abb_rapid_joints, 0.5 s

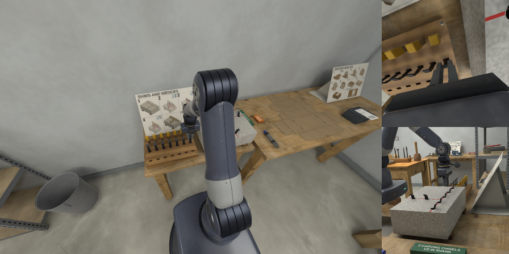R joints 1 41 91 1 48 0, 505 -2 55, 0 1 -100, -1 -100 -1, 14. Torso joints 494. Base. Camera 18 132 699, 65 -19 -74, -27 -96 0
MoveAbsJ [0.5,40.5,91.4,0.7,47.8,-0.2], vmax, fine, tool0;
g_MoveTo 13.6;
Set_torso [494.4];
Set_base [0.0,0.0,0.0];

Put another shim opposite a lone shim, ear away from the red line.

MoveAbsJ [1.5,32.9,88.1,0.5,58.8,7.8], vmax, fine, tool0;
g_MoveTo 0.0;
Set_base [-0.1,-0.1,0.0];
